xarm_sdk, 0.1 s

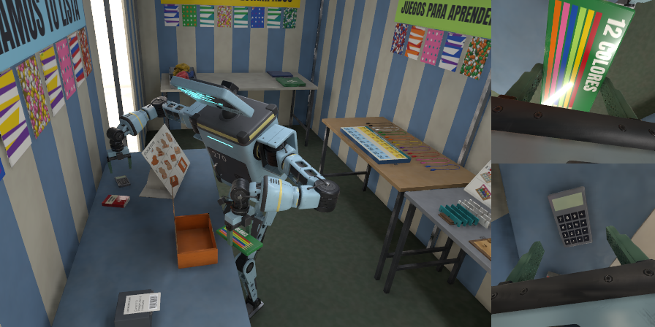R 354 -597 90, -1 1 -100, -96 29 1, 94. L 387 350 175, -1 1 -100, -100 7 1, 84. Base. Camera 1176 1058 1041, -67 -59 -46, -67 74 4
right.set_servo_cartesian([353.7, -596.7, 90.2, 179.6, 0.3, -107.0])
right.set_gripper_position(723)
left.set_servo_cartesian([387.4, 349.6, 174.9, 179.6, 0.3, -93.9])
left.set_gripper_position(653)
base.move(0.0, 0.0, 0.0)

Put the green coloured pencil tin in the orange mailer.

right.set_servo_cartesian([353.4, -596.7, 90.3, 179.6, 0.3, -107.0])
left.set_servo_cartesian([392.1, 299.4, 162.9, 179.5, -0.2, -100.9])
left.set_gripper_position(577)
base.move(0.1, 0.0, 0.0)
